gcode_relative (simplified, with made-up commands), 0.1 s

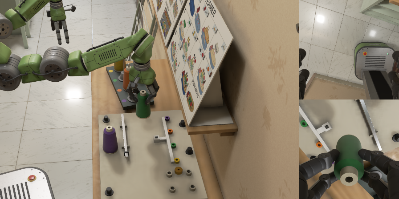R 591 -375 181, 7 7 -99, -75 66 0, 26, tips 19 -21 146, 18 21 147, -18 20 146, -18 -20 146. L 427 308 127, 0 0 -100, 0 -100 0, 126, tips 18 74 147, 18 -74 147, -18 -74 147, -18 74 147. Base. Camera 123 -1537 1144, 31 73 -61, 92 -38 1

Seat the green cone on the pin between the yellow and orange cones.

T1 G91 G1 X9.5 Y20.4 Z8.9 A-0.1 B0.1 C-0.4 S11.6
